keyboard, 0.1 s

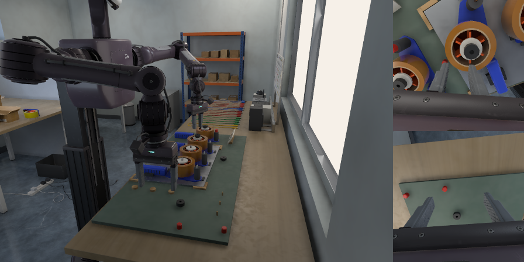R -112 372 638, 0 100 0, -97 0 23, 84. L 1 417 1302, 0 100 0, -72 0 -70, 33. Base. Camera 551, 0 32 95, 100 1 0

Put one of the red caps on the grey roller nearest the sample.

L> f1 w6 q11
